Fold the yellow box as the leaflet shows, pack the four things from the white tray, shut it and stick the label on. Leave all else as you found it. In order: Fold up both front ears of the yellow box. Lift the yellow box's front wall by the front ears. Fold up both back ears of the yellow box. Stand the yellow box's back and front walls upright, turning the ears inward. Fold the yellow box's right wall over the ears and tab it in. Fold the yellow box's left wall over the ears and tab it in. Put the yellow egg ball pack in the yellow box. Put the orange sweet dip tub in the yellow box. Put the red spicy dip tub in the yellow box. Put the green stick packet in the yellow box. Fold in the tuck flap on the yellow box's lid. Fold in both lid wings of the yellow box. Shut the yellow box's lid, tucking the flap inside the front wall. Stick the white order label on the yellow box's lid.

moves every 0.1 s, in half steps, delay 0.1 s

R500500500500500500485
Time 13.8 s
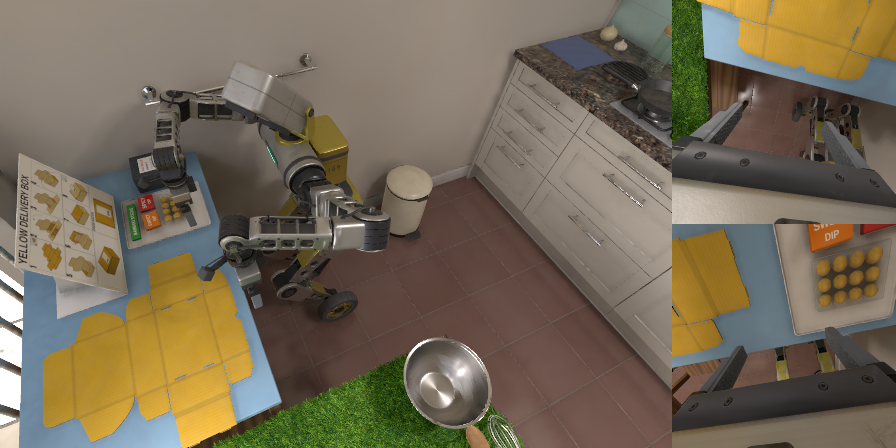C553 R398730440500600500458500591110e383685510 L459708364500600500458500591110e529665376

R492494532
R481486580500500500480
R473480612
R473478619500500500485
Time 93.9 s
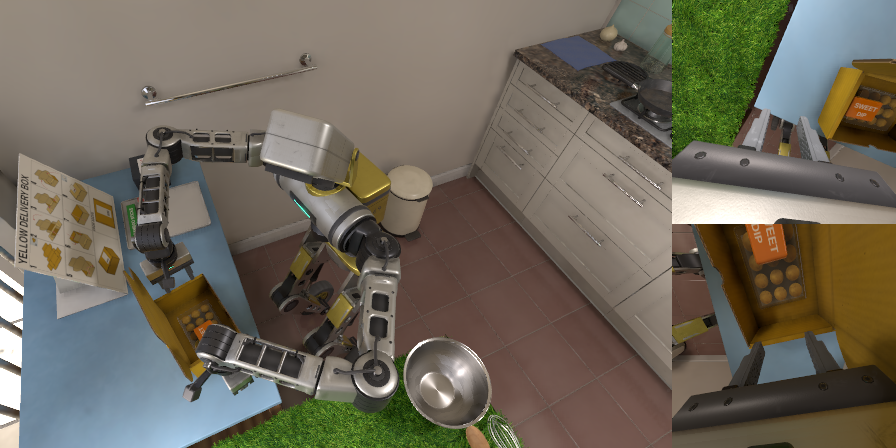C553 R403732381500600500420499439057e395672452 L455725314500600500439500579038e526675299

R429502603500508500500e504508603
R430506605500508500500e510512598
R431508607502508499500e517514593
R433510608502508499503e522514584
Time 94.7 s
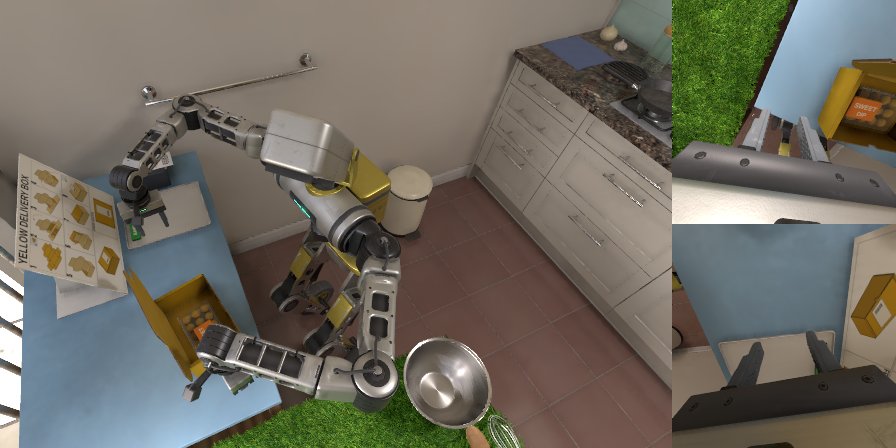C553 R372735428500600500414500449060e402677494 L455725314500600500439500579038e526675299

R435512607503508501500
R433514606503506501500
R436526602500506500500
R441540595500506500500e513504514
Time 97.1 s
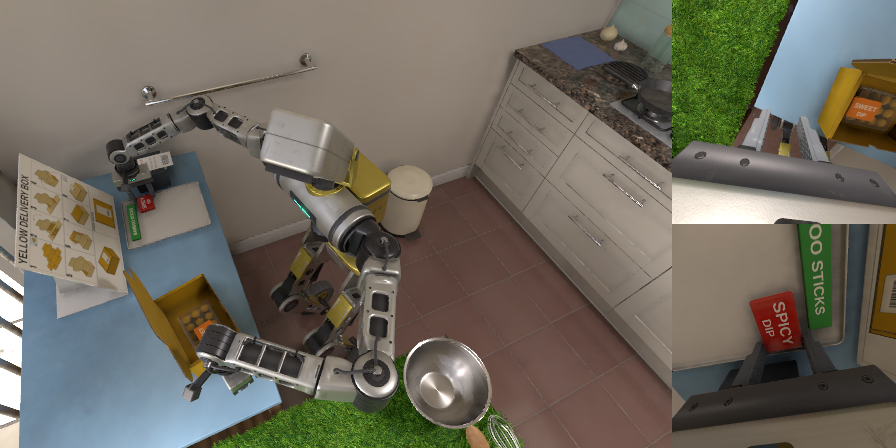C553 R343758476500600500410500456051e407685504 L455725314500600500439500579038e526675299

R500500500500500500497
hold
R500490500500500500497
R500446500500500500497
R502402495501500502497
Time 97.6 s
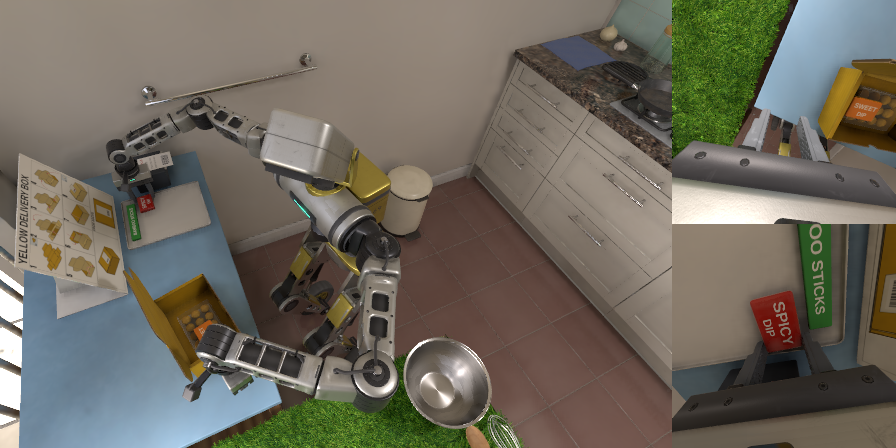C553 R343757476501600500410500456048e407685504 L455725314500600500439500579038e526675299

R517396473501498502497
R535418445500496500497
R550454419499494498497e498486496
R560482402499494498497e493486490
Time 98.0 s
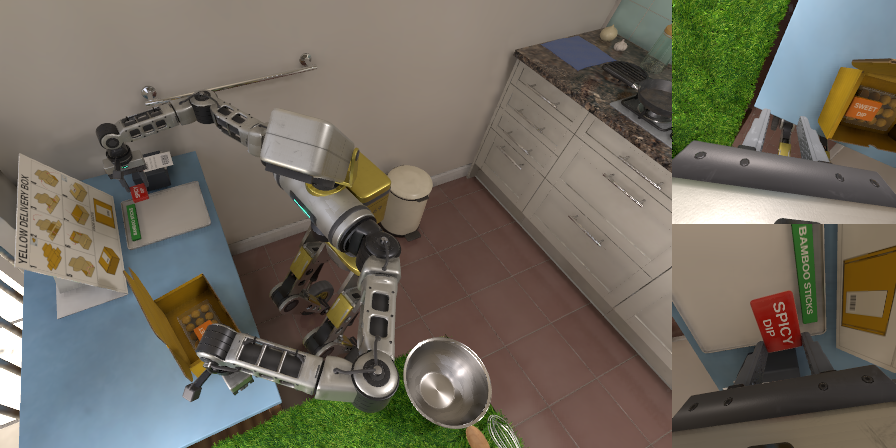C553 R347737470499600500411500454048e409682506 L455725314500600500439500579038e526675299

R565494393500492500497
R567496392500490500497
R567494394499492498497
R565494395499492498497
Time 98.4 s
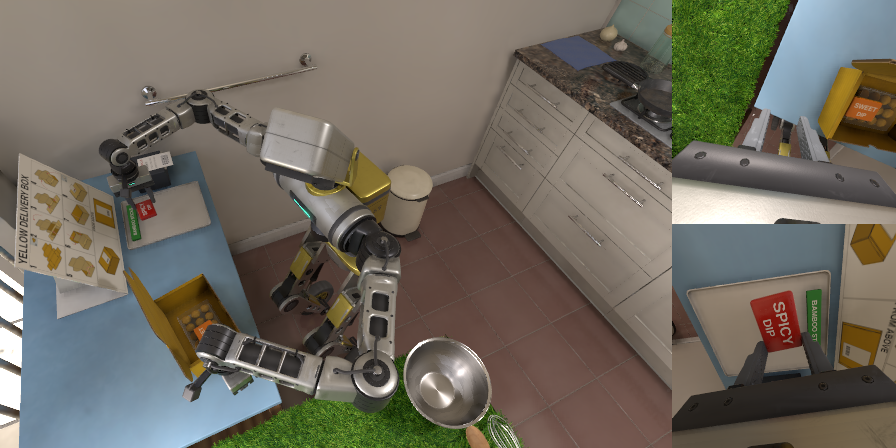C553 R360734447499600500414500449048e407679503 L455725314500600500439500579038e526675299

R565494395499492498497e472484445
R565494393499492498497e471476434
R565494393500490500497
R565494395498492501497
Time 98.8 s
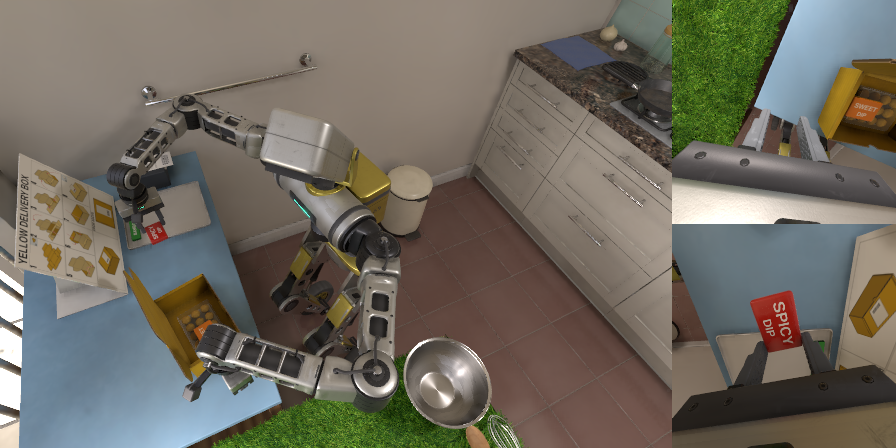C553 R375733423500600500417500444048e400676491 L455725314500600500439500579038e526675299

R566494397497494499497
R566496397499496498497
R567498394500498500497e489484400
R568502396500500500497e497484399
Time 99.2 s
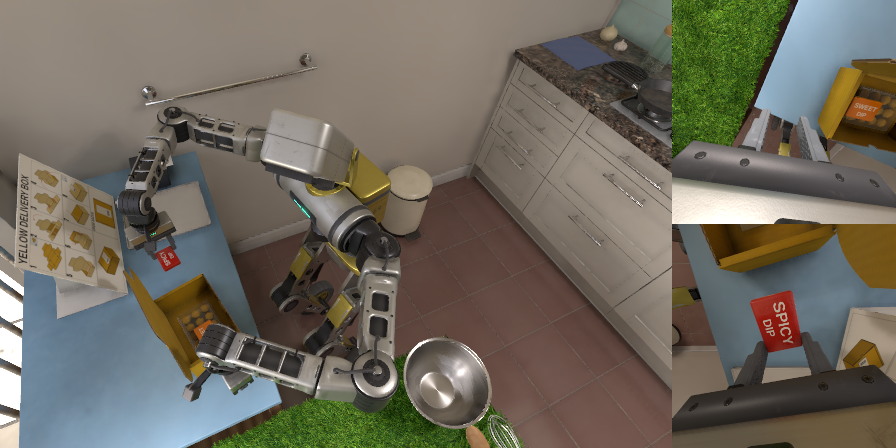C553 R389732400500600500420500440048e395674472 L455725314500600500439500579038e526675299

R569508398500500500497e505494395
R567514403499500498497e511502399
R551520423497500499497
R531524447
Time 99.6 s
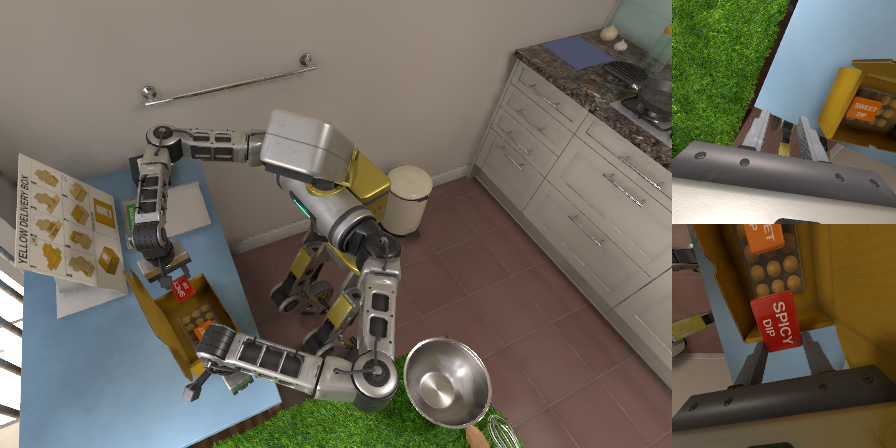C553 R405734377500600501420501440048e396672448 L455725314500600500439500579038e526675299

R515516474
hold
hold
hold
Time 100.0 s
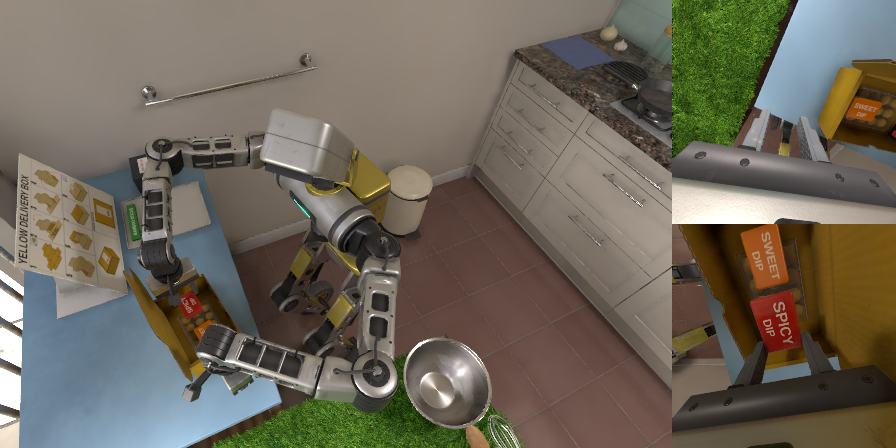C553 R409737370500600500420500440048e397674441 L455725314500600500439500579038e526675299

R500522500
R500544500
R498552501
R500548500
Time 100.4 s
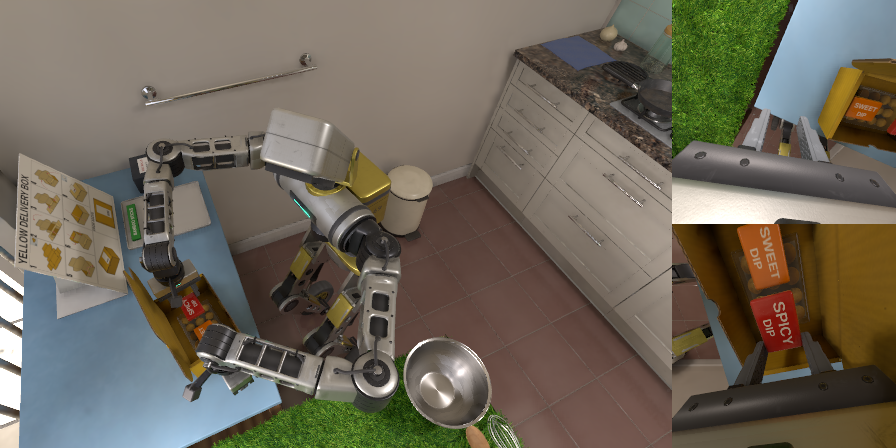C553 R409742370500600500420500440048e397676441 L455725314500600500439500579038e526675299

R500540500
R500530500500498500510
R500516500500498500509
hold
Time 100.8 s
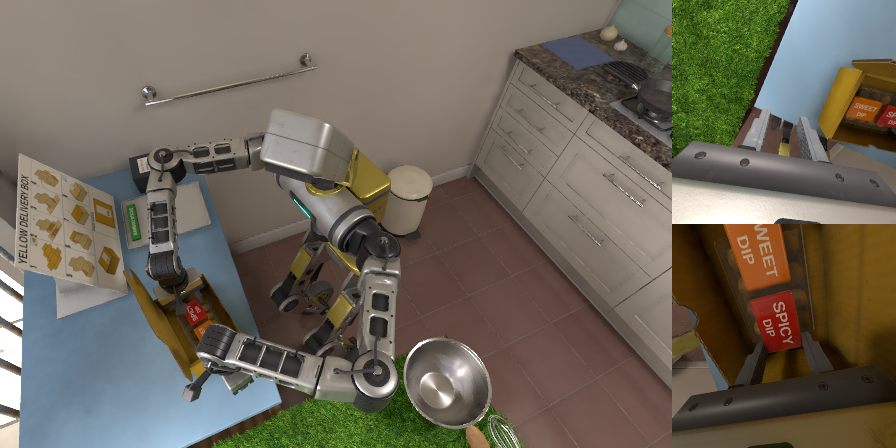C553 R409751370500600500420500439050e397681440 L455725314500600500439500579038e526675299

hold
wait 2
R498448501e502464504
R496404506
R479408533
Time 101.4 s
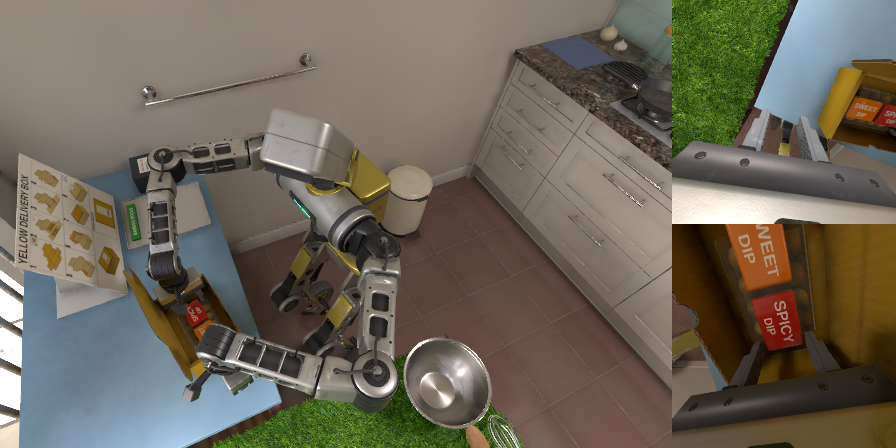C553 R409747370500600500421500439057e397678440 L455725314500600500439500579038e526675299

R458440564
R443468584
R439488594
R435498596500504500500e498504595
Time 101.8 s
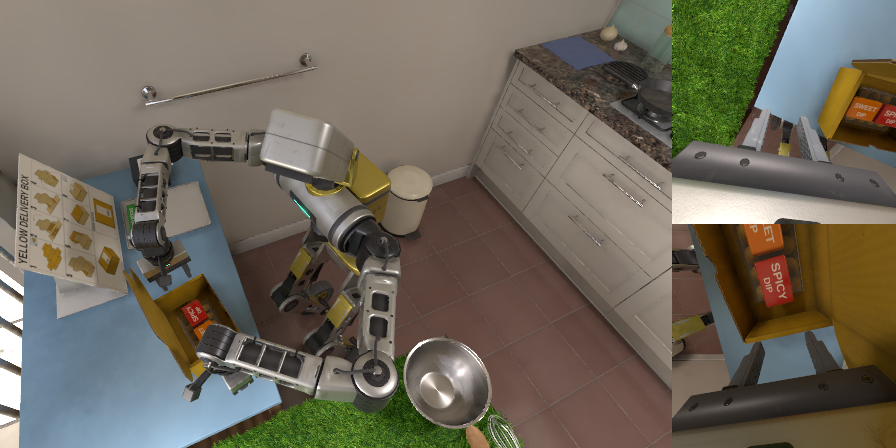C553 R401732382500600500421500439057e395672454 L455725314500600500439500579038e526675299

R432502593500506500496e504504590
R428508590502508499500e508508579
R422512586503508501495e511512571
R419514584501508502500e513516564
